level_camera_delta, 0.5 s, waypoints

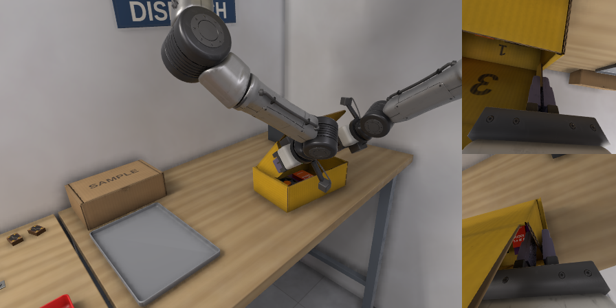R 296 342 820, -38 65 65, 88 3 48, 14. L 113 342 709, -40 65 65, -84 3 -55, 2. Base. Camera 1321, -3 39 92, 100 6 0

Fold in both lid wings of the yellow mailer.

R535445453500500500499 L499501500499500499498 B500500500
